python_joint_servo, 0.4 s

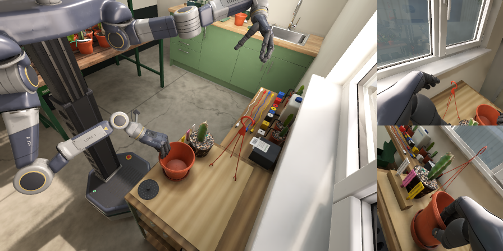R joints 39 36 -101 109 -7 -65 45, 445 15 112, 31 1 -95, 83 49 28, 0, tips 17 37 124, 20 55 126, 3 48 125, -12 45 122, -28 48 109. L joints 22 108 88 24 -36 -113 -35, 601 348 496, -16 -61 -78, -92 37 -10, 96, tips 15 12 123, 21 -106 124, 4 -106 125, -13 -107 122, -28 -104 102. Torso joints 696. Base. Camera 717 -338 769, -29 62 -73, 86 51 9
right.servo_j([0.680, 0.625, -1.759, 1.909, -0.114, -1.131, 0.779])
right.gripper.move(0.000)
right.move_thumb(0.017, 0.037, 0.124)
right.move_index(0.020, 0.055, 0.126)
right.move_middle(0.003, 0.048, 0.125)
right.move_ring(-0.012, 0.045, 0.122)
right.move_little(-0.028, 0.048, 0.109)
left.servo_j([0.390, 1.888, 1.531, 0.422, -0.623, -1.970, -0.617])
left.gripper.move(0.096)
left.move_thumb(0.015, 0.012, 0.123)
left.move_index(0.021, -0.106, 0.124)
left.move_middle(0.004, -0.106, 0.125)
left.move_ring(-0.013, -0.107, 0.122)
left.move_little(-0.028, -0.104, 0.102)
torso.move(0.696)
base.move(0.000, 0.000, 0.000)

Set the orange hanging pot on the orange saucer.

right.servo_j([0.681, 0.624, -1.761, 1.907, -0.116, -1.129, 0.780])
right.gripper.move(0.020)
right.move_thumb(0.016, 0.025, 0.123)
right.move_index(0.020, 0.068, 0.125)
right.move_middle(0.003, 0.065, 0.125)
right.move_ring(-0.012, 0.063, 0.121)
right.move_little(-0.029, 0.067, 0.110)
left.servo_j([0.389, 1.889, 1.531, 0.423, -0.623, -1.971, -0.618])
